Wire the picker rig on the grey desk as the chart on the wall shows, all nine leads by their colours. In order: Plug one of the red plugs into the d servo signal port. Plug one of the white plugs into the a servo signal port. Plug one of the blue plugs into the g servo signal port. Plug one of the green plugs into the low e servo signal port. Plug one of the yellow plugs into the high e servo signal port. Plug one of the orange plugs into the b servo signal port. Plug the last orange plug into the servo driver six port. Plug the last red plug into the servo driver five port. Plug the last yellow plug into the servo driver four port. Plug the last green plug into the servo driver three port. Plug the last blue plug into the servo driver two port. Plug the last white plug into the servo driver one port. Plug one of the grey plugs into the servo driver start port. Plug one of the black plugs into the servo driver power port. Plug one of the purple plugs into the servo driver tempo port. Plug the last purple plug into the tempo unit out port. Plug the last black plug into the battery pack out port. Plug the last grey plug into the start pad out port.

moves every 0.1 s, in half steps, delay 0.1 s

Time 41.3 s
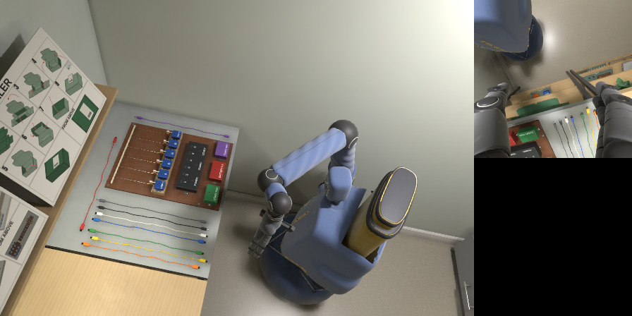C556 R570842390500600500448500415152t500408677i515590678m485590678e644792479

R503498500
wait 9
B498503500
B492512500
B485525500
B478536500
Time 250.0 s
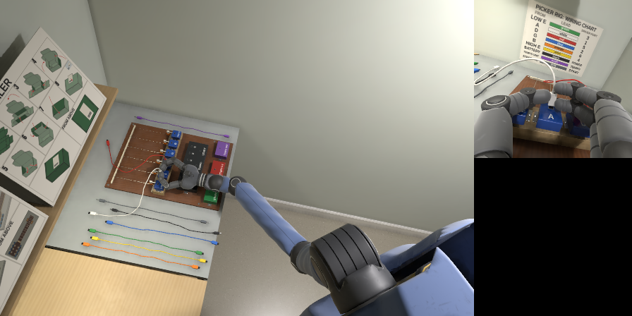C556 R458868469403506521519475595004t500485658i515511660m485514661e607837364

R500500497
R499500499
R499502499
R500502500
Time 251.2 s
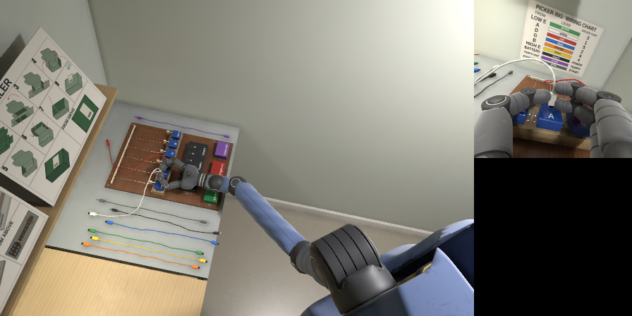C556 R458869469402506521519476595004t500485658i515511661m485514661e607837365

hold
hold
hold
hold
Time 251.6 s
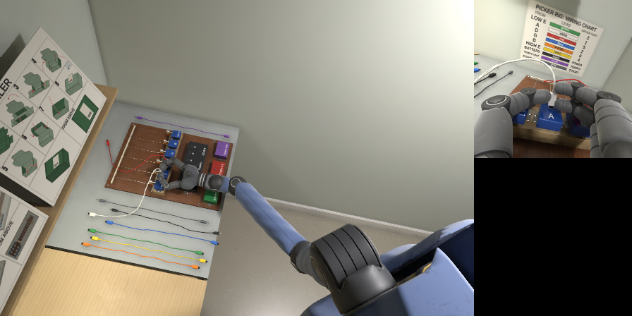C556 R458869469402506521519476595004t500485658i515511661m485514661e607837365

hold
hold
hold
hold
R501502501497500500500t500511494i500491495m500489495
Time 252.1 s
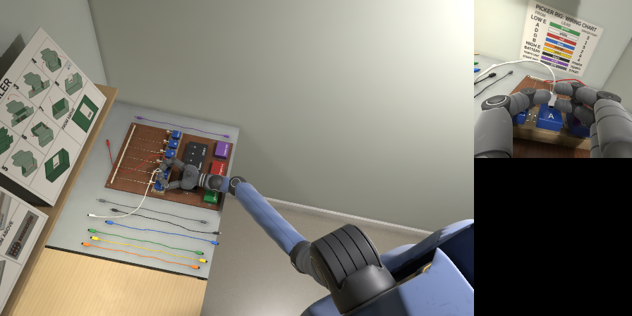C556 R458869469402506521519476595004t500485658i515511661m485514661e607837365

R500502503493500502500t500513493i500490494m500487494
R502502504490500502500t500513492i500489493
R500504506490500502500
R500504506493500502500
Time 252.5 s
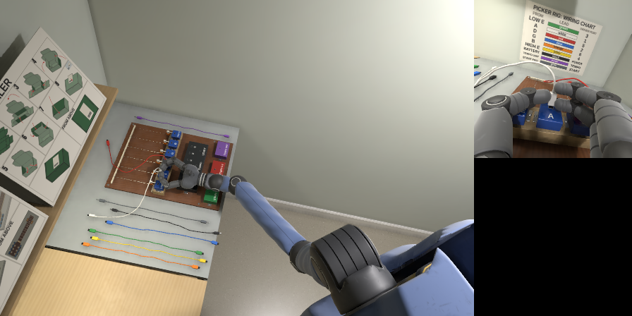C556 R458869470402506521519481596004t500485659i515511661m485513661e606837365

R502506504493500502500
R502506504
R500508503
hold
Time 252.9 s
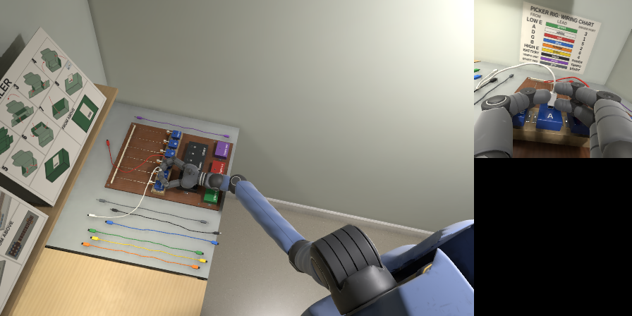C556 R458869471402506520519485597004t500485659i515511661m485513660e605837366

hold
R501508501t500515491i500488492m500486493
R503508500i500487492
R503510500t500516490
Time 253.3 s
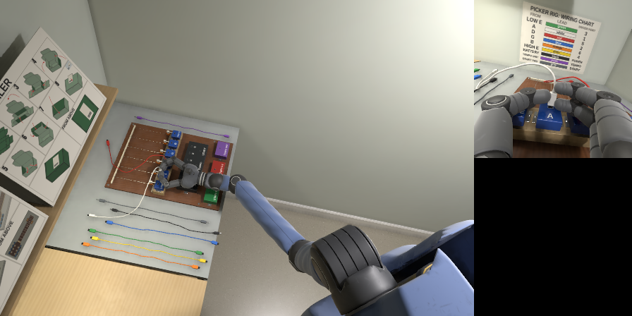C556 R458869471402506520519485597004t500485659i515511661m485513661e605837366

R503510500m500485492
R503512500
hold
R503512500
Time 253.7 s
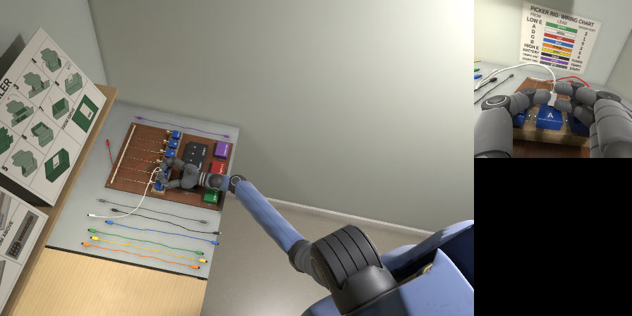C556 R458869470402506520519485597004t500485659i515511661m485513661e605836366

R503514500
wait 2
R503512500500498500500
R504512498500496500500
R504510498500494500500
